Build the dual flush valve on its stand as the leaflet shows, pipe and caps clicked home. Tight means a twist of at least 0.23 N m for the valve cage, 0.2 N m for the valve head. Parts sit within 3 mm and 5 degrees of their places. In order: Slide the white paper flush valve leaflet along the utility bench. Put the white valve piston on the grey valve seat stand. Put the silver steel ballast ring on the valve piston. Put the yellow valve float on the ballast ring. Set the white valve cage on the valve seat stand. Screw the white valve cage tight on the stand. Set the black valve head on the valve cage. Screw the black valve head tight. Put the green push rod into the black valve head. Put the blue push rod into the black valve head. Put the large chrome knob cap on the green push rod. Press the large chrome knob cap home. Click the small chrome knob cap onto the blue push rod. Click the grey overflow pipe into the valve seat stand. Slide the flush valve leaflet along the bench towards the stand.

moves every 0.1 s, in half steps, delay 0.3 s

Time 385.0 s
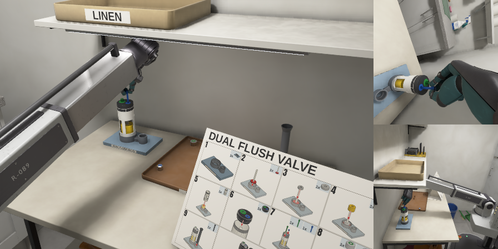C527 R444615542511586549401503516004t514536622i524556621m506554623r492529570l483531562e455575494

R503516500
R503534500t501503499m500499499
R501536499t500501500i500499500m500499500l500500501
R501524499t500499500i500501500m500501500l500500501
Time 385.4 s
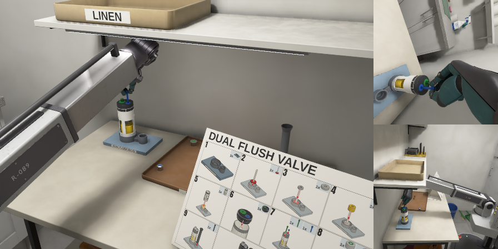C527 R444616542511586549401503516004t514536622i524556621m506554623r492529570l483531562e455576494

R501510499l501500500
R503504500t500499500m500501500l501500500
Rt500499500i500501500m500502500
Rt500497500i500504501m500503500
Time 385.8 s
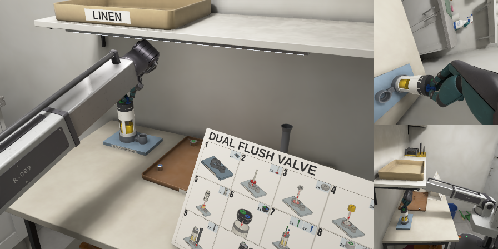C527 R444622542511586549401503516006t514535622i524556622m506555623r492529570l482531563e455580494

Rt500496500i500507501m500507500r500500503l500500502
Rt501497500l500501504
Rt501499500r499502506
Rt501501500l500501504
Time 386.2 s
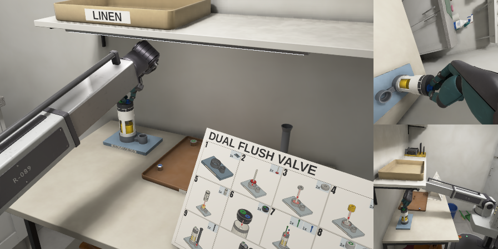C527 R444622542511586549401503516014t514531622i524561623m506560623r492529571l483531563e455581494

R501496499r499501503
R501484499m501501500r500501502l500501502
R501470499l500501502
R501466499r500500501
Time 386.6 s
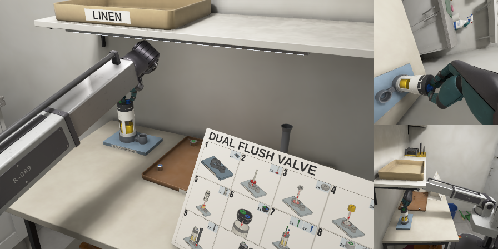C527 R444622542511586549401503516016t515532622i524563623m506563623r491531576l482532567e455580494

R501472499
R503484500l500500501
Rl500500501
hold
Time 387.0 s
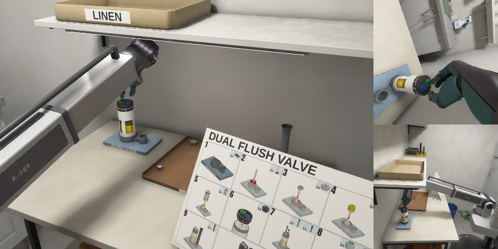C527 R444616542511586549401503516017t515532622i524564623m507563623r491531578l482533569e455575494

Rl500500501
hold
Rt500496501i500506501m499497498
Rt500483503i498519501m499489493
Rt500469502i496531498m499480479
Rt500464499i493532495m500478470
Rt500473497i494522495m501486477
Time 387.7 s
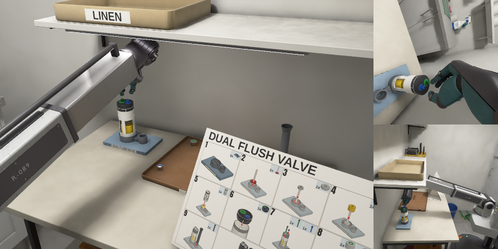C527 R444615542511586549401503516019t515530622i524567623m506562622r491531578l482532570e455575495

Ri495511496m501493487
Rm500497494
Rm500498494
R503502494t500502500i500498501m500499496
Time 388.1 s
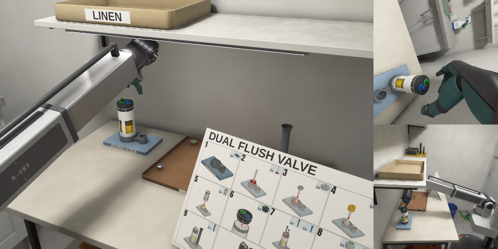C527 R444615542511586549401503516062t515493623i517601619m506539593r491531578l482532570e455575495

R506508476t500506500i500495502
R513518453500502500500t500509500i500492502
R525530431499508501500t500510500i500491502
R536540419496516504500t500511500i500490502
